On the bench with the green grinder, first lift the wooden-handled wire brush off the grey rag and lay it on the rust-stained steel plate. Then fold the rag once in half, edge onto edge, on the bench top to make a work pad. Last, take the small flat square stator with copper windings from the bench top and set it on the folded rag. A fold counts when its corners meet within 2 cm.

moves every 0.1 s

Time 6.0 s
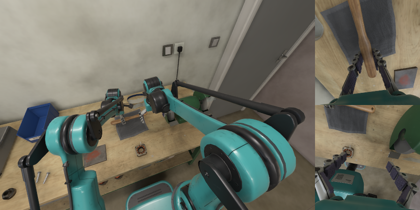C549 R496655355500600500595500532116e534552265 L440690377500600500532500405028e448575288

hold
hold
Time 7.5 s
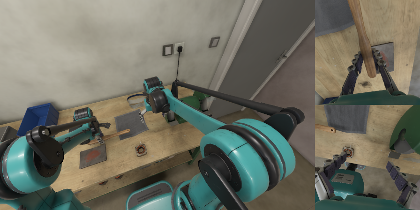C549 R496655356500600500595500532116e534552266 L412687337500600500532500405028e440560264

L465508448
L470517455
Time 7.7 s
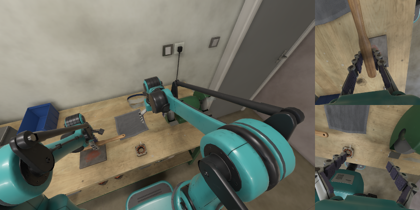C549 R496655356500600500595500532116e534552266 L406688329501600501532500405028e438559260

L479525468
L488529481
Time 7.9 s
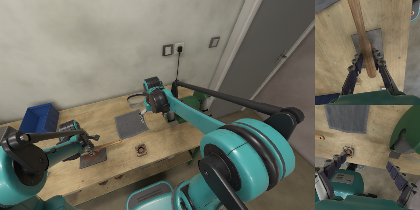C549 R496655356500600500595500532116e534552266 L401692323500600500532500405028e436560261

L495526491
L499520497
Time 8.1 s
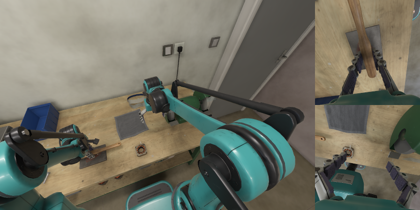C549 R496655356500600500595500532116e534552266 L400697321500600500532500405028e433562264

hold
L501504499
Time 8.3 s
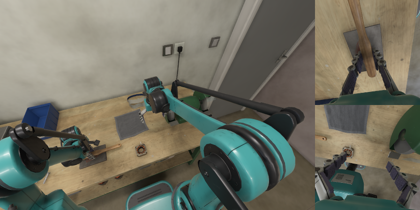C549 R496655356500600500595500532116e534552266 L400699320500600500532500405028e432563266

hold
hold
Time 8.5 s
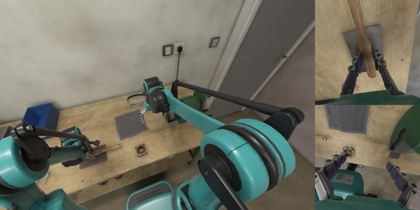C549 R496655356500600500595500532116e534552266 L400700320500600500532500405028e432563266

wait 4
L501499500
hold
hold
R498503502500494500500 L501499499500500500529
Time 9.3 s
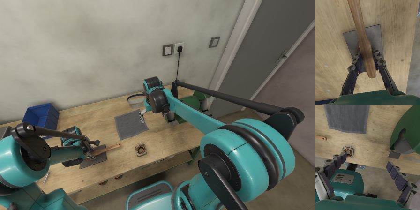C549 R496655356500600500595500532116e534552266 L400700320500600500532500405028e432563266

R495508505500487500460 L501498499
R490515510500477500460 L500497499
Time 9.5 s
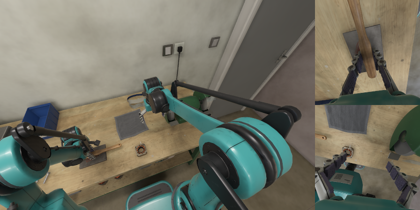C549 R495656356500600500593500537114e533552267 L400700321500600500532500405028e431563266

R487521513500470500460 L500495500
R484524515500465500460 L500486499
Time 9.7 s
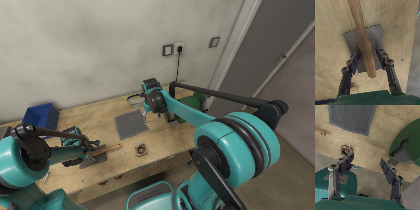C549 R493660358500600500586500551073e532553271 L400700320500600500532500405057e432563266

R484526515500462500460 L502475500
R484527515500461500470 L509462506
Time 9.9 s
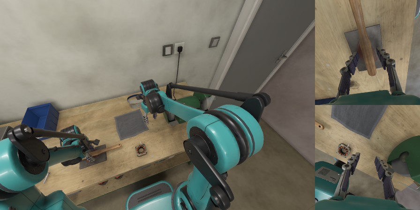C549 R490664361500600499574500568037e529554276 L400697320500600500532500405057e433562263

R485527515501461501500 L519456515
R486528515501461501500 L533464527501499500500
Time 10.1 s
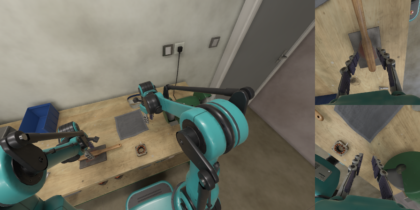C549 R488669364501600500557500582030e527556281 L402690322500600500532500405057e437559259

R486530514500461501500 L545477536501498500473
R487531513500461500500 L552490543501497500500
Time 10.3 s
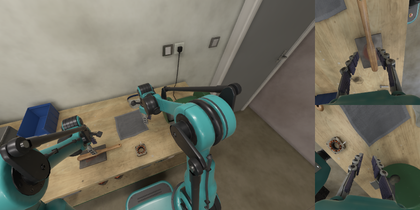C549 R485674366500600500537500593030e524558286 L408685328500600500533500406056e440558258

R488532511500461500500 L555496546500497500500
R490532510500461500500 L556498547500497500500
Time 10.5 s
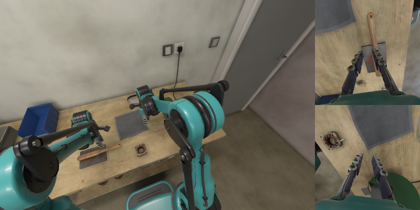C549 R484678368500600500522500598030e521560291 L415685333500600500534500406029e443558260

R492532508500461500500 L555501545500497499500
R494532506500463500500 L551511542501497499500
